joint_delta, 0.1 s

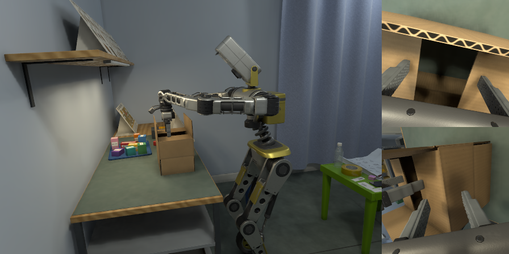R joints 75 55 -67 81 122 -79 17, 504 -212 211, 2 72 -69, 9 -69 -72, 52. L joints 93 -7 -82 50 87 -98 57, 516 -59 201, 0 0 -100, 0 -100 0, 110. Torso joints 403. Base. Camera 618 1328 556, -16 -96 -23, -98 18 -6

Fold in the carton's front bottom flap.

R456563563570533521311495 L498499499499500502499501 B500500500
